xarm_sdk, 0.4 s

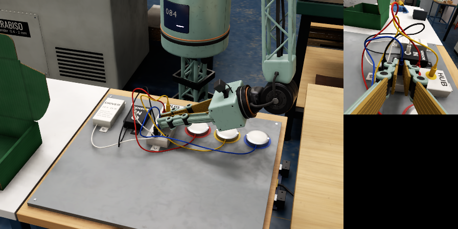R 640 346 55, 32 -85 -43, -94 -35 0, 11. Base. Camera 1480 1013 853, -64 -49 -59, -61 80 -1
arm.set_servo_cartesian([639.8, 345.9, 55.3, -179.8, -64.8, -69.4])
arm.set_gripper_position(54)
base.move(0.0, 0.0, 0.0)

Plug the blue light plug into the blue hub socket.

arm.set_servo_cartesian([639.8, 346.0, 56.0, -180.0, -64.9, -69.4])
arm.set_gripper_position(108)
